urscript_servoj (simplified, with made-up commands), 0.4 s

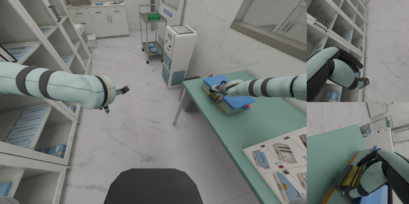R joints 93 67 -124 80 47 -20 61, 614 -416 64, 14 -36 -92, 93 36 1, 40, tips 13 3 104, 13 75 105, 5 36 63. L joints 95 65 -79 139 129 -142 -163, 387 205 227, 0 0 -100, -64 -76 0, 24, tips 12 -21 105, 18 -57 105, 4 -57 105. Torso joints 242. Base. Head 0 44. Camera 141 -1 581, 62 0 -78, 0 -100 0
right: servoj([1.6236, 1.1664, -2.1688, 1.3958, 0.8217, -0.3451, 1.0595])
right: rq_move(129)
right: set_thumb([0.013, 0.003, 0.104])
right: set_index([0.013, 0.075, 0.105])
right: set_middle([0.005, 0.036, 0.063])
left: servoj([1.6562, 1.1400, -1.3740, 2.4285, 2.2455, -2.4811, -2.8484])
left: rq_move(181)
left: set_thumb([0.012, -0.021, 0.105])
left: set_index([0.018, -0.057, 0.105])
left: set_middle([0.004, -0.057, 0.105])
set_torso([0.242])
set_base([0.000, 0.000, 0.0000])
set_head([0.0014, 0.7688])

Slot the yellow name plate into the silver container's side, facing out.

right: servoj([1.6480, 1.1865, -2.1505, 1.4682, 0.8257, -0.4137, 1.0892])
right: set_index([0.013, 0.074, 0.105])
right: set_middle([0.005, 0.037, 0.063])
left: rq_move(182)
set_base([0.000, 0.000, 0.0002])
